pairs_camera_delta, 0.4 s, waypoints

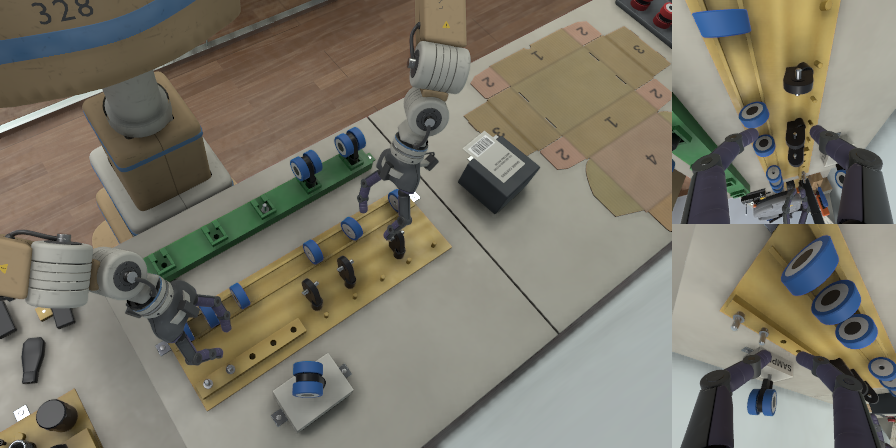R -194 191 860, 45 54 71, 19 -84 51, 28, tips 0 -23 146, 0 22 146. L 77 -9 969, -29 74 60, 56 64 -52, 60, tips 0 38 146, 0 -38 147. Base. Camera 942, 9 -46 -88

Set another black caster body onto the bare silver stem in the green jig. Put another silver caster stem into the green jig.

R: position x=+13 y=+35 z=-6 rotation rx=+1.1 ry=+5.6 rz=+6.3 grip=+1 thumb thumb_x=+0 thumb_y=+0 thumb_z=+0 index index_x=+0 index_y=+0 index_z=+0 | L: position x=+49 y=+9 z=+7 rotation rx=-0.1 ry=+0.2 rz=-0.2 grip=+1 thumb thumb_x=+0 thumb_y=+0 thumb_z=+0 index index_x=+0 index_y=+0 index_z=+0 | base forward=+0 left=-1 turn_left=+0.0
